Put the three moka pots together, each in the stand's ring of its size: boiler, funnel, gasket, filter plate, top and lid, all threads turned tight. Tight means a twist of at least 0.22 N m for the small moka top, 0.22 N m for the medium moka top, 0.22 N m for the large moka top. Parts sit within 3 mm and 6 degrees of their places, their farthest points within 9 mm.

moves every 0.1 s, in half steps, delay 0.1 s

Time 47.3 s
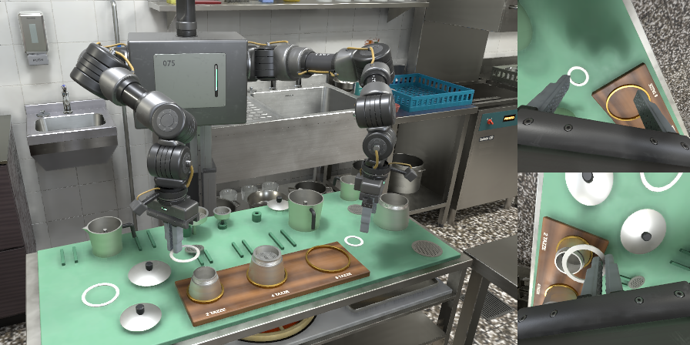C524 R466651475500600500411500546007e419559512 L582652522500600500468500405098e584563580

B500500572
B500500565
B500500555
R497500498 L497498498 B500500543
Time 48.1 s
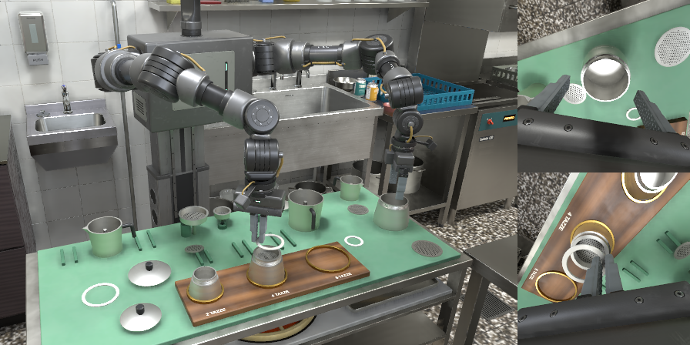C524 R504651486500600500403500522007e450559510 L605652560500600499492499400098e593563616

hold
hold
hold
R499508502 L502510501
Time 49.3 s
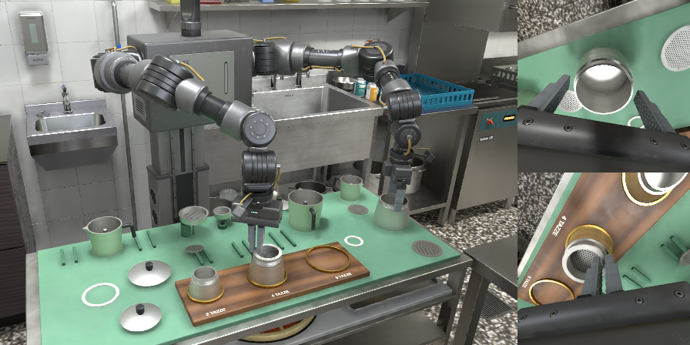C524 R503657486500600500403500523007e450564509 L605661559500600500492500400098e593568615

R500500500500500500512 L500500500500500500472
hold
hold
hold
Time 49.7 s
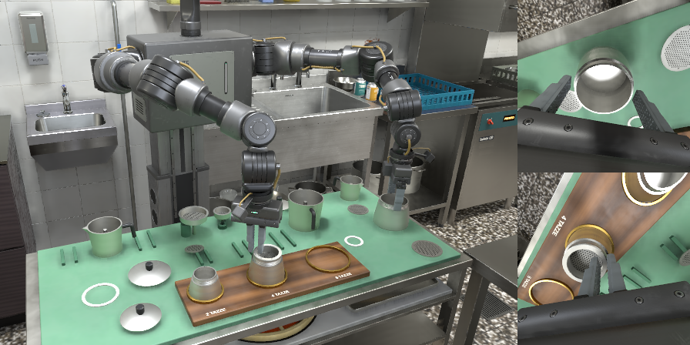C524 R503657486500600500403500523019e450564510 L605661559500600500492500400083e593569615

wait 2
R498494503 L500494500
R497486510500498500500 L500484500
R494474526500496500540 L494466494500502500500
R486466552500492500540 L483444485500504500500
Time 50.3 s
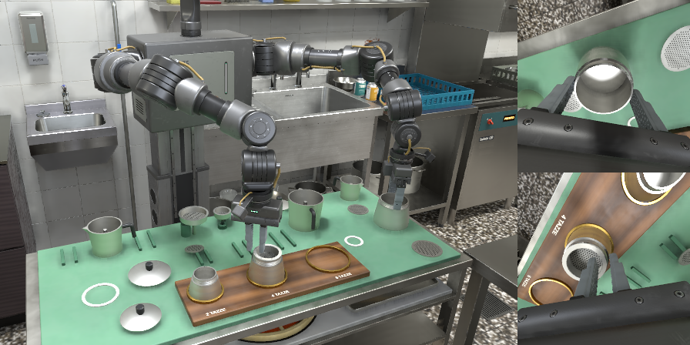C524 R503656487500600500402500522019e449561509 L605659559500600500492500400083e593567615

R478468580500490500540 L465434465500506500500
R472476602500488500540 L447440448501506498500
R471488615500488500540e475472492 L431456429501506498500e458460438
R472496618500488500540e488480497 L424474420500506500500e450468428
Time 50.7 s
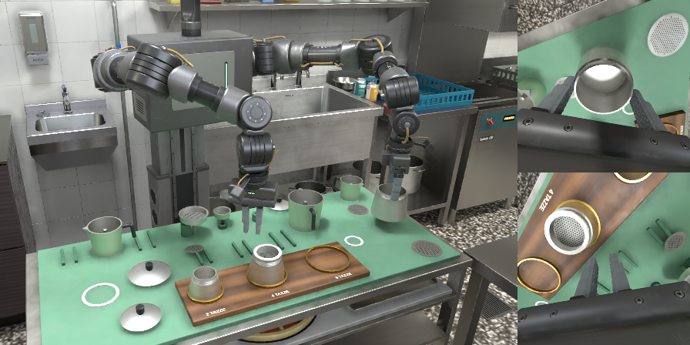C524 R499651503500600500401500515020e442555506 L598648552500600500488500401083e588560607

R473504621502488501540e499488502 L422486416500506500500e444482422
R472506623502488501528 L420494415500506500500e442502421
R471510620502488501500 L420498415498506499500e436506420
R471514620500488500500 L417502416497506501500e430510422
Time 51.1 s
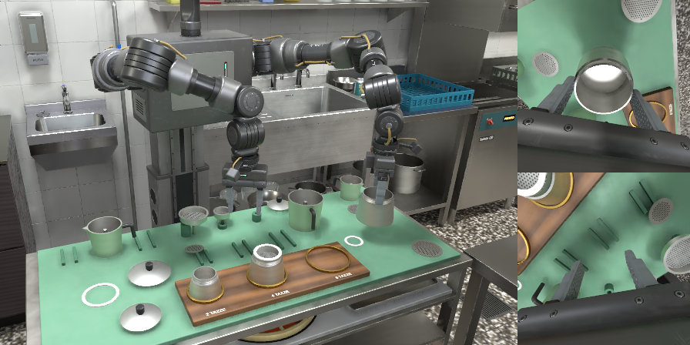C524 R494651526500600499400500507070e443553507 L583646536500600500484500401083e576559592

R472518618500488500500 L421506418500506500500e421516421
R473520612502488501500 L425510423500506500500e420520427
R479520594502490501500 L438510436498506499500e426518437
R485516568502494501500 L456508453e444514457
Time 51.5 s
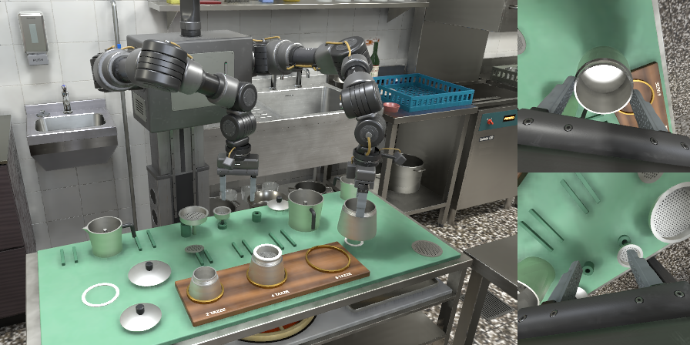C524 R489655548500600500400500499070e451556512 L568648520500600500480500402083e561562578

R492508542500496500500 L475502471e464510474
Le486502492
hold
hold
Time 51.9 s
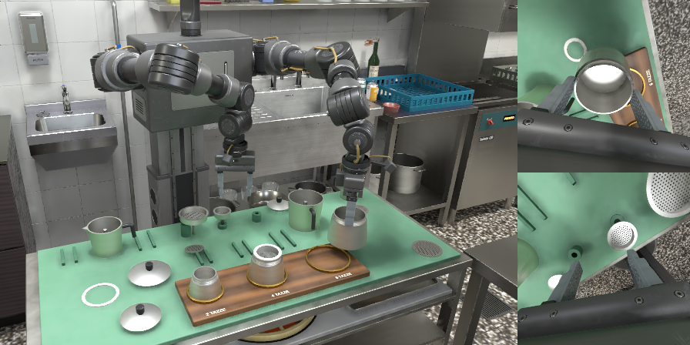C524 R487656556500600499400500497070e454557514 L563649515500600500479500402083e557563575

hold
hold
R499500502 L499498502
B500500495
B500500482
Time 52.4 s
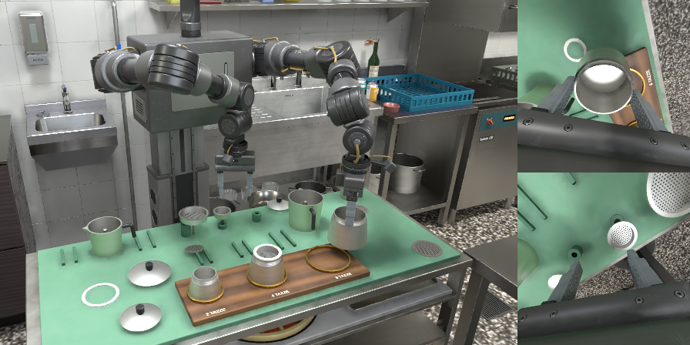C524 R487656555500600500400500497070e454557514 L563649515500600499479500402083e557563575

B500500466
R495500497 L493498496 B500500460
L491498495503502499500 B500500467
B500500484
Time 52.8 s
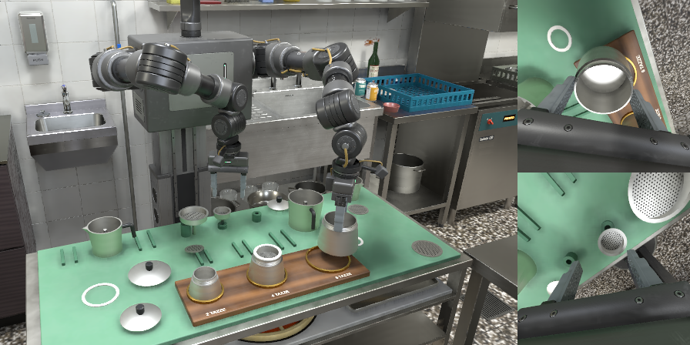C524 R479656552500600500400500506070e442557513 L552649504500600500470500405083e549564563

L506496506500500500500
R508498507
hold
L498498499
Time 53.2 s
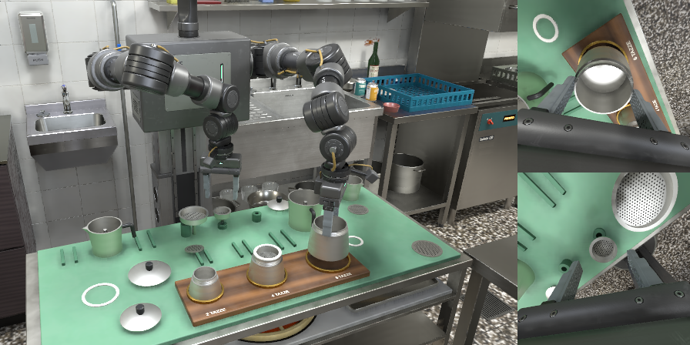C524 R478656552500600500400500507070e441557514 L550649503500600500468500405083e549563563

hold
L495498497500500500500
L499498502
hold
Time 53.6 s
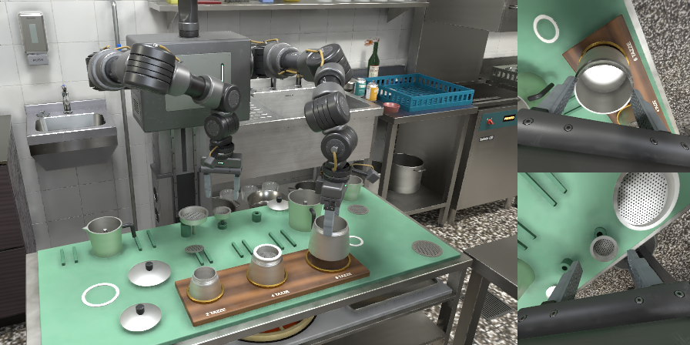C524 R478656551500600500400500507070e441557514 L549649502500600500468500405083e549563563

hold
hold
R496510500 L497504498500514500500
R496518500 L497514498500528500500
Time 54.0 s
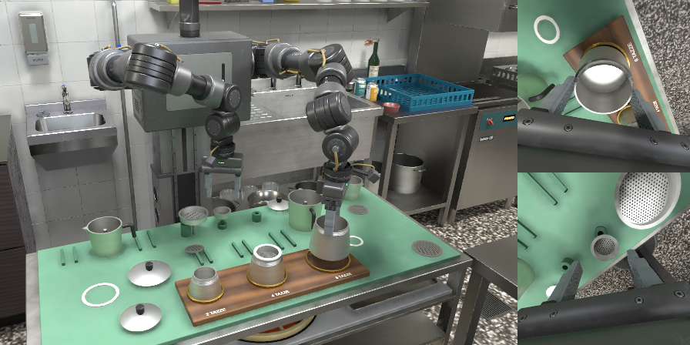C524 R478656551500600500400500507070e441557514 L550649503500600500468500405083e550564563

R497526501 L500526500500536500500
R500530500 L503532499500536500500
R500534500 L501528498500536500500
R500536500 L498522499500536500500
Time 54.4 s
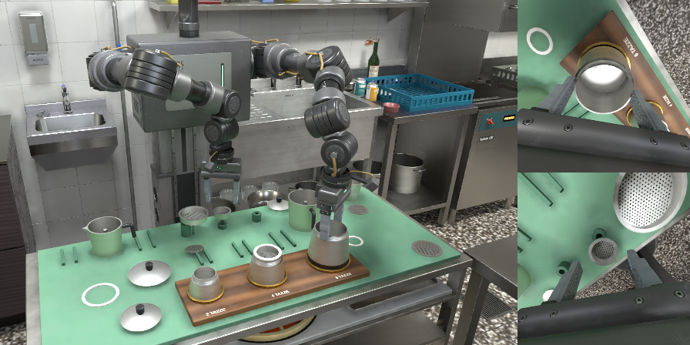C524 R478662551500600500400500507070e442562513 L550654503500600500447500415083e549566562

R497532501 L497510501500534500500
R497524501 L499506502500536500500
R499514502 L500502500498536499500
R502508501 L500504500498534499500e500506500
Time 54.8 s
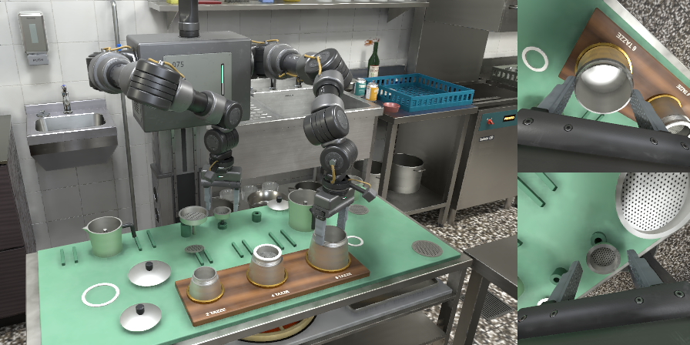C524 R478667551500600500400500507070e443567513 L550657502500600500428500431083e548566562

L499504502500522500500
R500502500
hold
R500500500500500500478 L500506500500500500512
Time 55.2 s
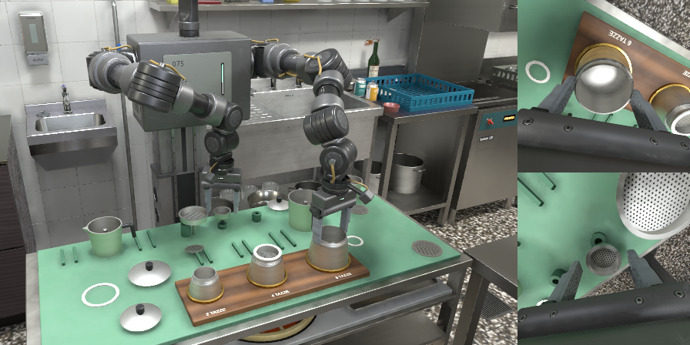C524 R478668551500600500400500507070e443567513 L550657502500600500420500440083e548567562

hold
hold
R500500500
hold
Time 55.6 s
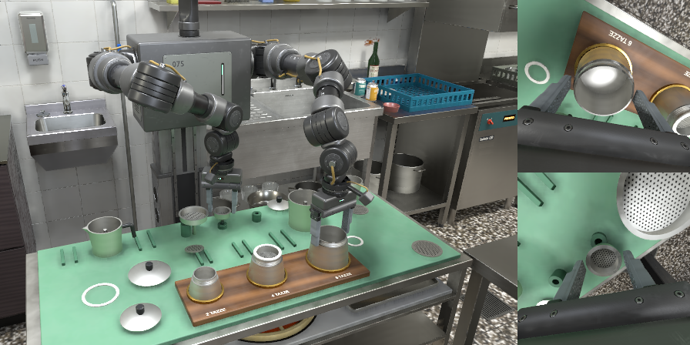C524 R478668551500600500400500507053e443567513 L550658502500600500420500440095e548567562

hold
R499498502500500500493 L500496500
R500492500500500500504 L501488503500502500500
R500482500 L502478508
R498466499 L506462529500506500500
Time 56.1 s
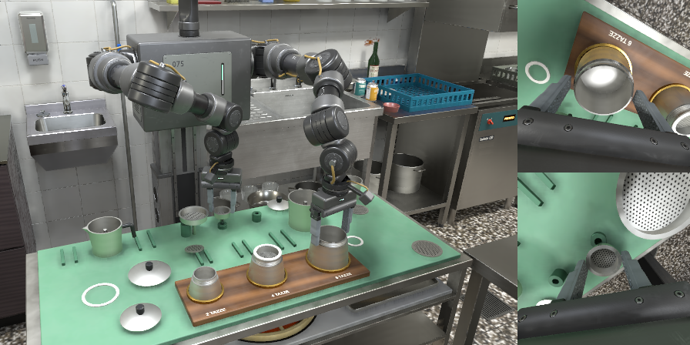C524 R478667551500600500400500507052e443566513 L550656503500600500419500441095e549566563

R497448498 L510452554500510500504
R495430488500504500500 L511456588500514500500
R492420474502506501500e460428493 L503466609500514500500
R481426449502508501500e439434482 L481478614502516501500
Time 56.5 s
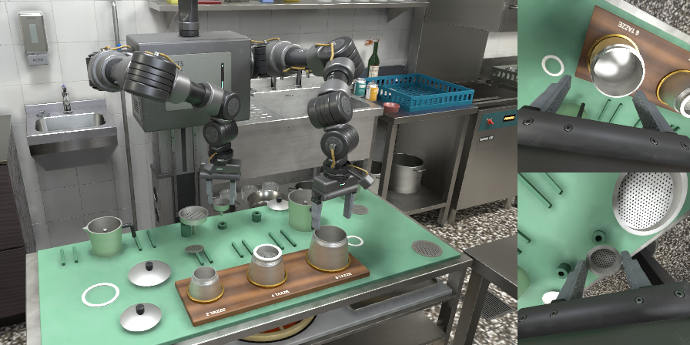C524 R477657550500600500400500509052e438556512 L551648514500600499415500447099e565556574

R470440424500510500500 L456486606502516501500
R462462399500512500500 L425496588502516501500e523480528
R461482386500510500500 L400502566502514501500
R461494382500510500500 L383506545502514501500
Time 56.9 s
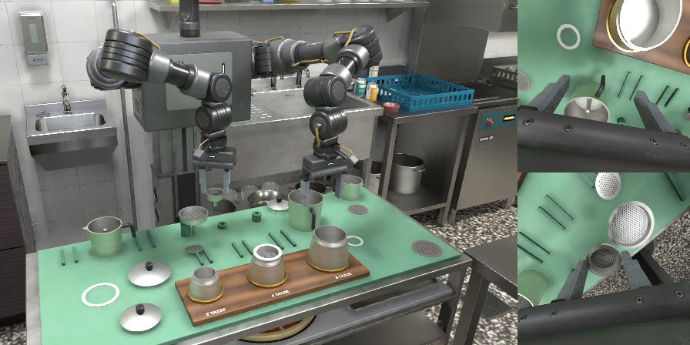C524 R472646534500600500401500515052e422549506 L542646534500600499410500456099e571552581

R466498380500510500500 L376508529502516501500
R475500381500510500500 L374512516502516501500
R484500379500510500500e464504490 L374512509502516501500
R493498378497510501500e480502495 L372514503500514500500
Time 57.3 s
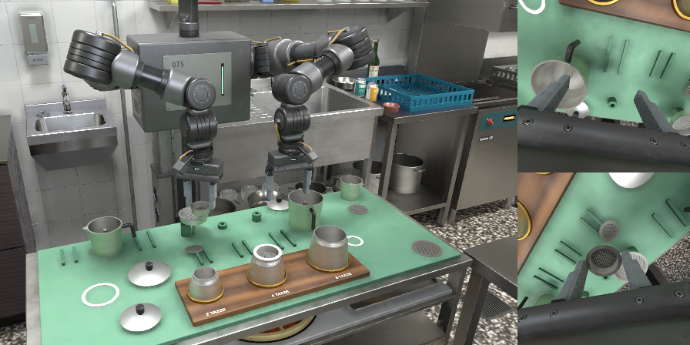C524 R466646511500600501402500522052e411550503 L518648539500600500406500465099e560553571

R502498378497510501500e503504499 L373514499500514500500
R516498379498510499500e522512502 L372514496500516500500
R525500383498510499500e541516506 L374514493500516500500
R536504389498510499500e563522512 L373514490500516500500
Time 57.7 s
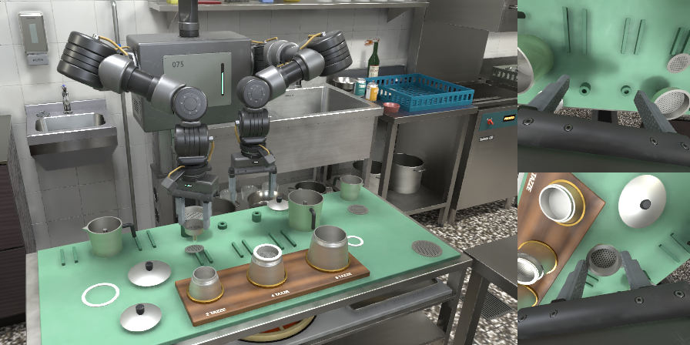C524 R467645488500600501404500528052e414552503 L494650538501600500403501475099e541555561

R540506398497510501500 L374514488500514500500
R534508423497508501500 L379512489499514502500
R526508448 L387512491499514502500e397512481
R514504476498502499500 L411510494499510502500e416506490
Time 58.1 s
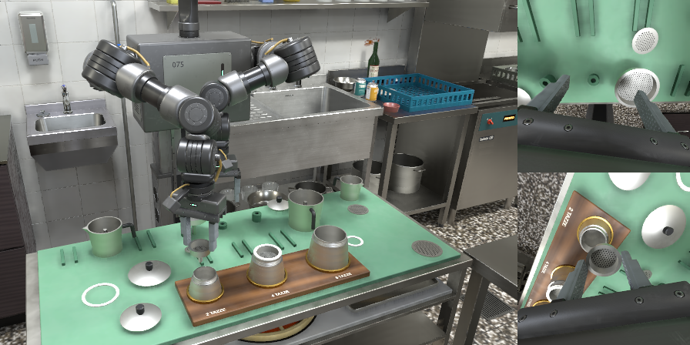C524 R473647469500600501406500534052e427557506 L470653536500600500401500484099e519558555

L438506496500508500500e440504495
L469502498
hold
hold
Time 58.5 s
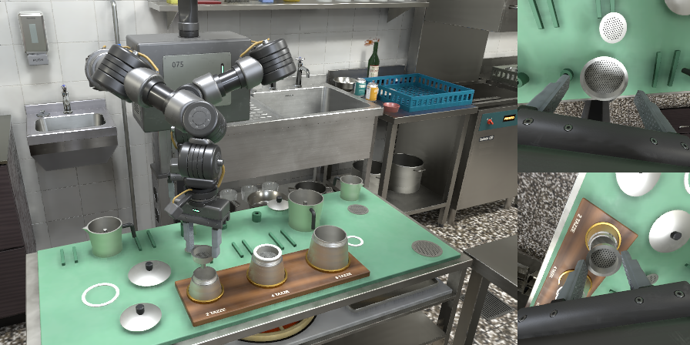C524 R474647468500600500406500534052e428558506 L459654535501600500401501489099e511559554

hold
hold
R500512500 L500508500
R502526501 L500514500
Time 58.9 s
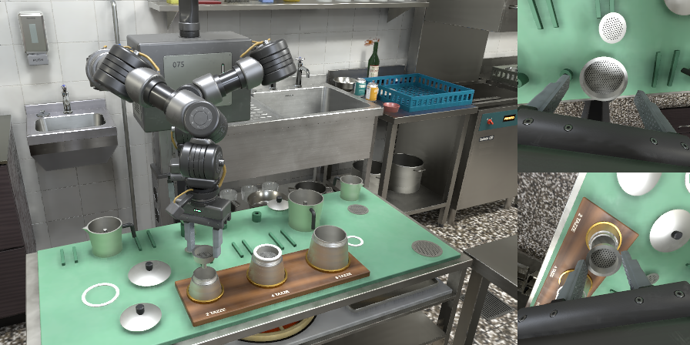C524 R474647468500600500406500534052e428558506 L459654535500600500401500489099e511559554

R502546501 L502522501
R503556499e509552496 L503524499
R502554501e508550498 L502526501499500502500
R500544500e510538503 L500524500
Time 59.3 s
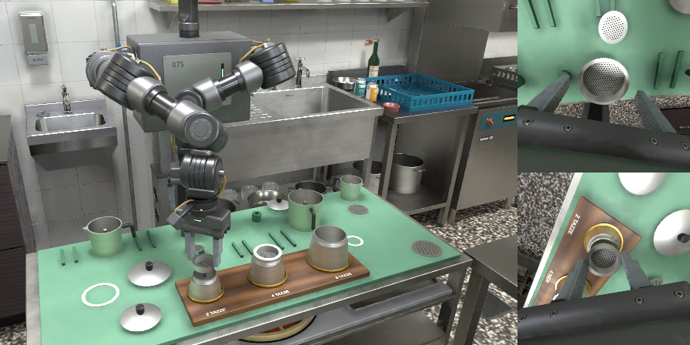C524 R475656468500600500406500534052e430567505 L459658535500600500401500489099e511562554

R499528502500500500500 L501520503
R499514502 L502510501
hold
hold
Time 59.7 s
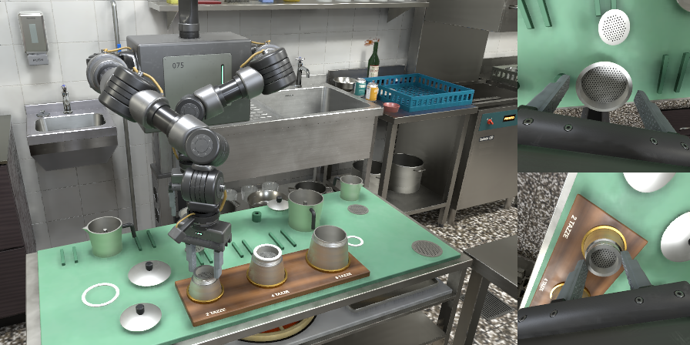C524 R475661468500600500406500534052e430569505 L460662535499600500401499489099e511565553

hold
R500500500500500500513 L500500500500500500478
hold
hold
hold
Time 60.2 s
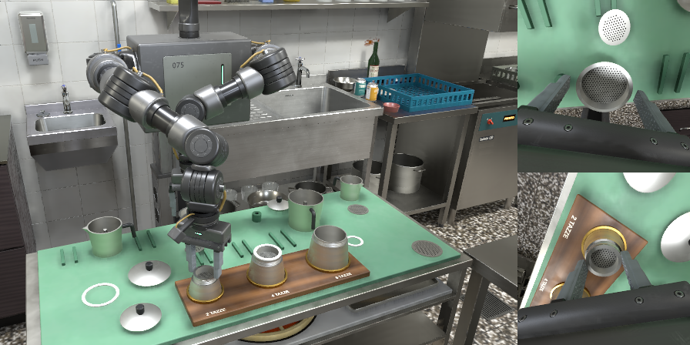C524 R475661468500600500406500534060e430569505 L460662535499600499401499489083e511565553

hold
hold
R497496501 L500496500500500500495
R492488502500502500500 L500490500
R473478503500504500460 L500476500
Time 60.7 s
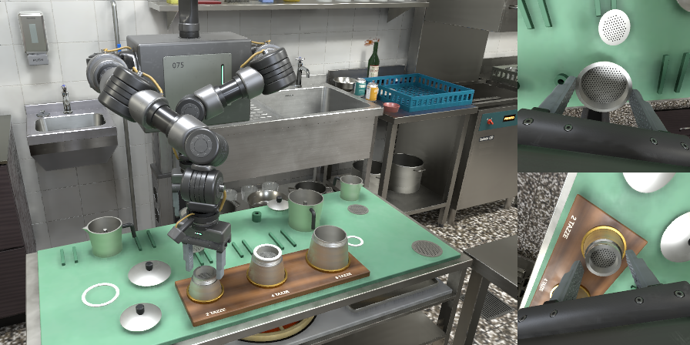C524 R474660468500600500406500535065e429569505 L460661535499600500401499489081e511564553

R446472505500506500460 L500460500500498500500
R418476505500506500460 L509446496500492500500
R395486508500508500465 L526442492501484498500
R383498510502508501500 L550442483500476500500
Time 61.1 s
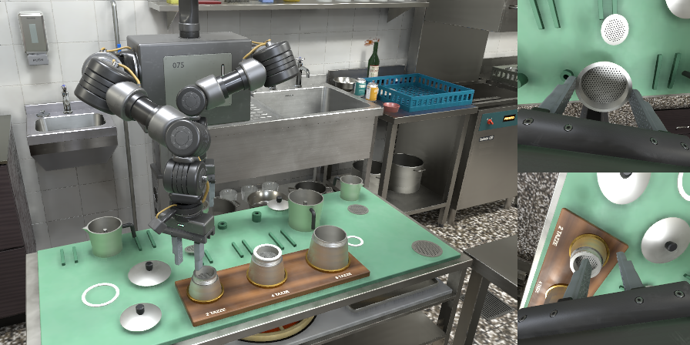C524 R460656469500600500408500538026e413563500 L462652534500600499401499484081e514558555

R380508510502508501500 L576450473502468501500
R381514509502508501500 L597456467502464501500
R384518508500508500500e388498497 L606464463502462501500
R383522510500508500500 L609466462501462498500
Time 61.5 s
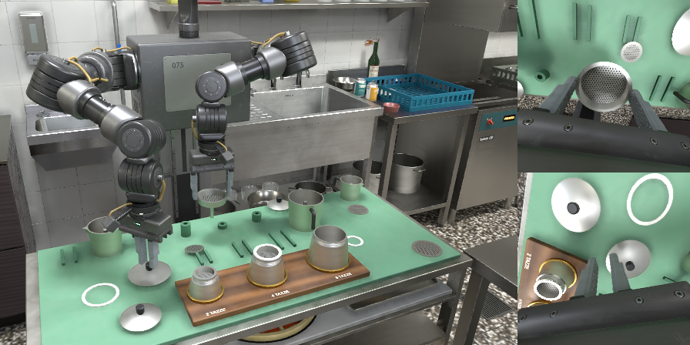C524 R437658470500600500410500544019e389562498 L478643528499600500408499462081e528553558

R382526511500508500500 L607470461501462498500
R384532511500508500500 L609474462499462497500e558472527
R393534509500508500500 L609476462500462500500e551468528
R412532508502506501500 L611478461500462500500e545472526
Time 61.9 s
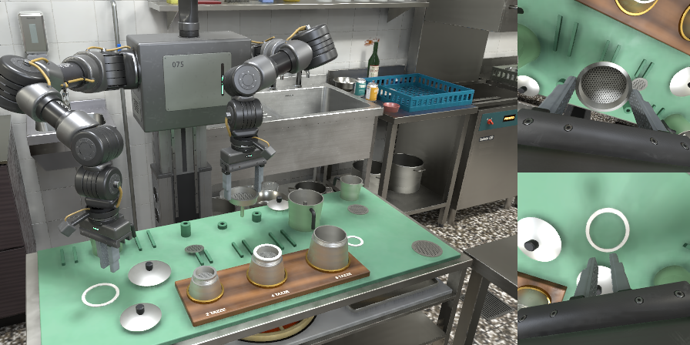C524 R415664472500600500413500548019e369565500 L499638521500600500420500440081e540548563

R439524505502504501500e452524511 L611480461500462500500
R466516503e465524507 L614484461498462499500
R487508502499502502500 L612488460498464499500
R497502501 L611492461500464500500
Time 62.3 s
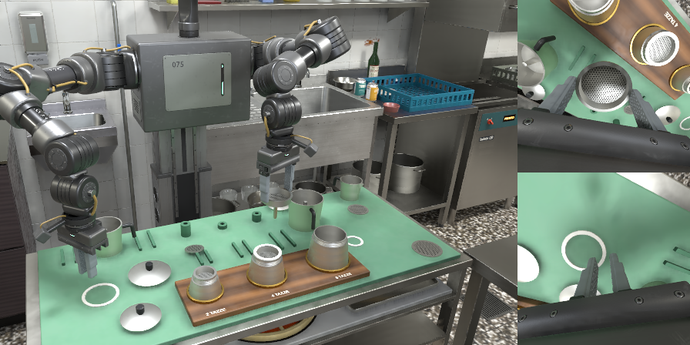C524 R406668473500600500414500550019e362569502 L521634513499600500438499421081e548547566

L611496461501462498500
L609498462500462500500
L601500462498464499500
L585504471498470499500
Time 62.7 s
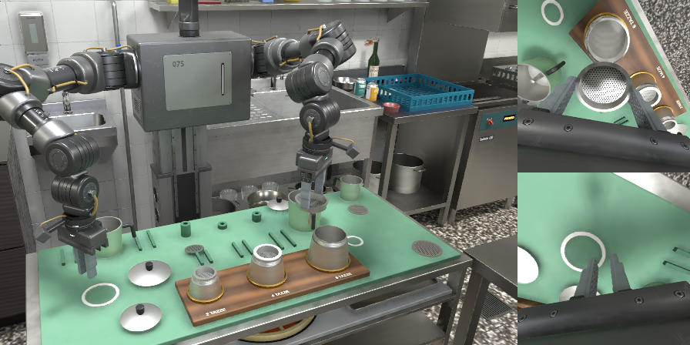C524 R406668473499600500414499551019e362569502 L542634506499600500460499408081e550550566

L559506479499478497500
L533504487501488498500
hold
hold
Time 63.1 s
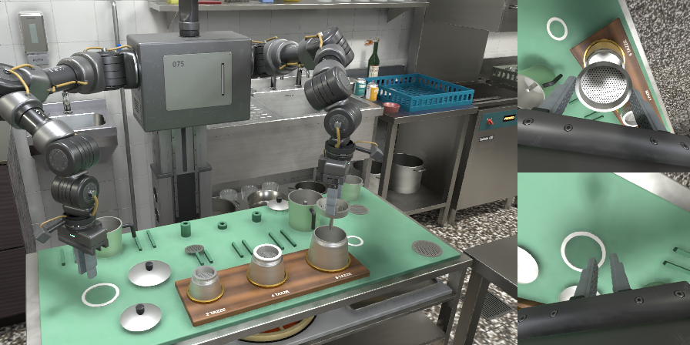C524 R406668473499600500414499550019e362569502 L550635503500600500470500405081e548553564

hold
hold
R500508500 L500512500
R500518500 L498528499
